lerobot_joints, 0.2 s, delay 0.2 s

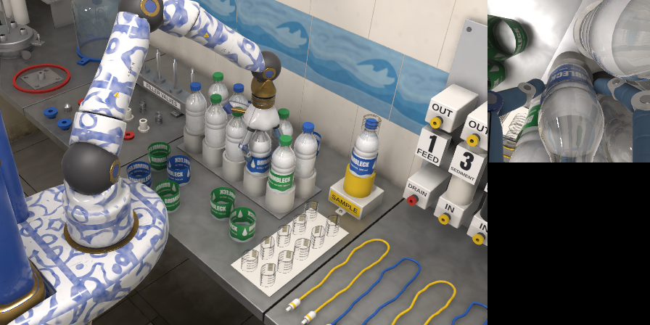R joints -32 43 -48 101 38 55 -33, 526 -20 138, -1 1 -100, 100 2 -1, 65, tips 0 -40 146, 36 20 147, -35 20 147. Torso joints 581. Base. Camera -342 -814 1027, 56 55 -62, 72 -69 4
{"j1.pos": -32.1, "j2.pos": 42.8, "j3.pos": -48.2, "j4.pos": 100.8, "j5.pos": 38.5, "j6.pos": 55.1, "j7.pos": -33.1, "grip.pos": 45, "thumb_x.pos": 0.0, "thumb_y.pos": -39.8, "thumb_z.pos": 146.2, "index_x.pos": 35.5, "index_y.pos": 20.2, "index_z.pos": 146.8, "middle_x.pos": -34.8, "middle_y.pos": 20.0, "middle_z.pos": 146.7, "t1.pos": 581.4, "forward.pos": 0.0, "left.pos": 0.0, "turn_left.pos": 0.0}

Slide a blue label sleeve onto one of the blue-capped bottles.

{"j1.pos": -32.1, "j2.pos": 42.6, "j3.pos": -48.3, "j4.pos": 100.7, "j5.pos": 38.3, "j6.pos": 55.3, "j7.pos": -33.1, "grip.pos": 45, "thumb_x.pos": 0.0, "thumb_y.pos": -39.7, "thumb_z.pos": 146.4, "index_x.pos": 35.5, "index_y.pos": 20.3, "index_z.pos": 146.8, "middle_x.pos": -34.4, "middle_y.pos": 19.7, "middle_z.pos": 146.8, "t1.pos": 581.4, "forward.pos": 0.0, "left.pos": -0.2, "turn_left.pos": 0.0}
